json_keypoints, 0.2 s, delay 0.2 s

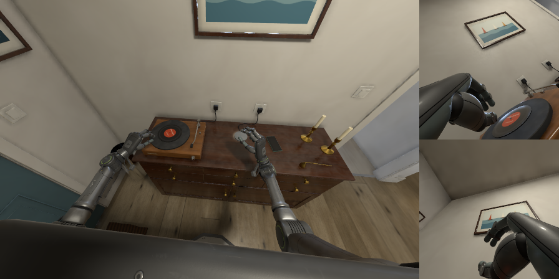R 674 -121 1037, 65 75 8, 9 -18 98, 42, tips 18 26 148, 28 86 149, 8 85 149, -12 48 78, -25 47 71. L 661 426 953, 73 -33 -59, -54 24 -80, 14, tips 18 -45 149, 26 -76 149, 6 -77 149, -12 -51 67, -26 -50 61. Camera 132 10 1611, 65 6 -76, 10 -100 0
{"right": {"points": [595.4, -211.9, 1027.3, 670.9, -115.9, 1006.5, 676.6, -127.0, 1066.8], "thumb": [17.9, 26.2, 147.6], "index": [28.2, 85.7, 149.1], "middle": [7.7, 85.4, 148.9], "ring": [-11.6, 47.5, 78.5], "little": [-25.5, 46.6, 71.2]}, "left": {"points": [572.6, 465.7, 1024.5, 651.6, 430.5, 939.5, 669.9, 422.4, 966.6], "thumb": [18.4, -44.9, 148.7], "index": [26.5, -76.3, 149.4], "middle": [5.6, -76.6, 149.0], "ring": [-12.0, -50.8, 67.0], "little": [-25.6, -49.7, 60.8]}}

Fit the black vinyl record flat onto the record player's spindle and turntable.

{"right": {"points": [595.7, -211.9, 1027.1, 671.2, -116.0, 1006.5, 676.9, -127.1, 1066.5], "thumb": [18.1, 26.1, 147.7], "ring": [-11.6, 47.4, 78.4], "little": [-25.2, 46.6, 71.3]}, "left": {"points": [554.5, 473.0, 1062.6, 633.7, 437.5, 978.0, 652.0, 429.3, 1005.5], "thumb": [18.3, -45.2, 149.1], "index": [25.9, -76.2, 149.4], "middle": [5.5, -76.8, 149.3], "ring": [-12.4, -50.3, 67.0], "little": [-25.3, -49.2, 61.1]}}
